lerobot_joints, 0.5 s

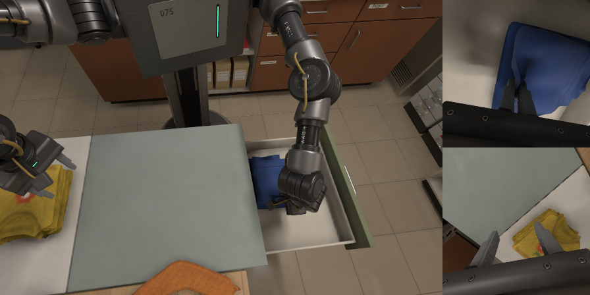R joints 140 56 -128 117 -84 26 -83, 429 -418 1021, -1 0 -100, 71 -70 0, 64. L joints 89 -4 -136 42 -67 40 36, 605 149 745, -22 6 -97, -94 24 23, 7. Torso joints 655. Base. Camera 719 -149 1523, -42 19 -89, 36 93 3
{"right_j1.pos": 140.3, "right_j2.pos": 55.6, "right_j3.pos": -127.7, "right_j4.pos": 116.6, "right_j5.pos": -84.2, "right_j6.pos": 26.3, "right_j7.pos": -82.5, "right_grip.pos": 58, "left_j1.pos": 89.1, "left_j2.pos": -4.5, "left_j3.pos": -136.1, "left_j4.pos": 42.5, "left_j5.pos": -67.2, "left_j6.pos": 39.8, "left_j7.pos": 35.9, "left_grip.pos": 7, "t1.pos": 654.7, "forward.pos": 0.0, "left.pos": 0.0, "turn_left.pos": 0.0}

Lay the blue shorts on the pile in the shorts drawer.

{"right_j1.pos": 140.3, "right_j2.pos": 55.6, "right_j3.pos": -127.7, "right_j4.pos": 116.6, "right_j5.pos": -84.2, "right_j6.pos": 26.3, "right_j7.pos": -82.5, "right_grip.pos": 58, "left_j1.pos": 89.0, "left_j2.pos": -5.7, "left_j3.pos": -137.9, "left_j4.pos": 40.1, "left_j5.pos": -67.1, "left_j6.pos": 42.2, "left_j7.pos": 35.1, "left_grip.pos": 38, "t1.pos": 654.7, "forward.pos": 0.0, "left.pos": 0.0, "turn_left.pos": 0.0}
